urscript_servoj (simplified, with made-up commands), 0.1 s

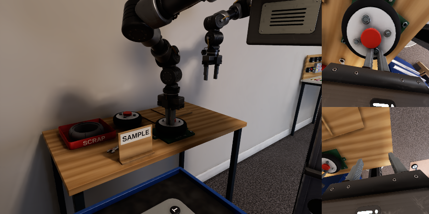R joints 95 44 -116 118 -68 -7 -3, 440 -300 1066, 0 0 -100, -26 -96 0, 70. L joints 74 6 -117 87 -61 -14 83, 445 72 913, 0 0 -100, -100 -3 0, 13. Torso joints 946. Base. Camera -46 770 1255, 59 -75 -30, -79 -62 1
right: servoj([1.6513, 0.7611, -2.0240, 2.0529, -1.1895, -0.1282, -0.0505])
right: rq_move(92)
left: servoj([1.2931, 0.1111, -2.0390, 1.5195, -1.0615, -0.2471, 1.4431])
left: rq_move(226)
set_torso([0.946])
set_base([0.000, 0.000, 0.0000])

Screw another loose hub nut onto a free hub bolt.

right: servoj([1.6513, 0.7600, -2.0240, 2.0534, -1.1897, -0.1284, -0.0490])
left: servoj([1.2393, 0.1397, -1.9357, 1.5107, -1.1408, -0.2987, 1.8772])
left: rq_move(191)
set_base([0.000, 0.000, -0.0003])
